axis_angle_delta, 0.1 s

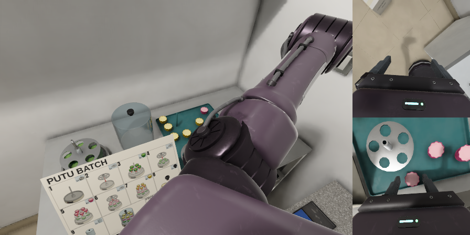R 67 -521 64, 21 -27 -94, -79 -62 0, 60. L 558 263 84, 10 0 -99, 0 -100 0, 110. Base. Head -66 45. Camera 87 -78 748, 28 -65 -70, -92 -40 0

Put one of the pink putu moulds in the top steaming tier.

right position: -0.1 0.0 0.1
left position: -0.1 0.1 0.0
base: 0.0 0.0 0.0
